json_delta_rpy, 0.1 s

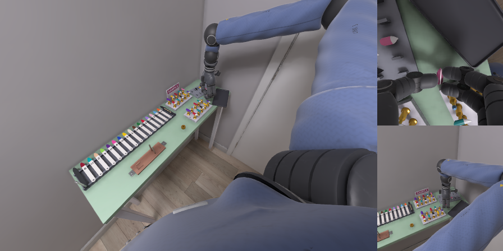R 726 -448 35, 0 0 -100, -100 -1 0, 4, tips 0 -15 159, 15 12 160, -15 12 160. Base. Camera 126 -40 572, 58 -27 -77, -42 -91 0

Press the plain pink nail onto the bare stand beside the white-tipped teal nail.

{"arm": {"position": {"x": -3.3, "y": 5.5, "z": 5.4}, "rotation": {"roll": 0.0, "pitch": 0.0, "yaw": -7.5}, "grip": 0.01}}
